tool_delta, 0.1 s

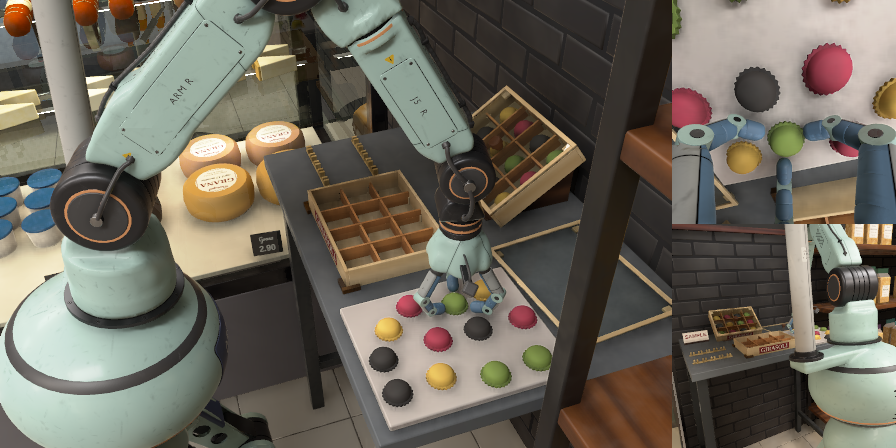R 138 729 721, 1 100 0, -87 1 50, 45, tips 0 -31 133, 27 15 132, -26 15 133. Base. Camera 732, -4 61 79, 100 7 0

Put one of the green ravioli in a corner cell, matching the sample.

R500500503500500500493t500503499i496498500m504497500 B500500500
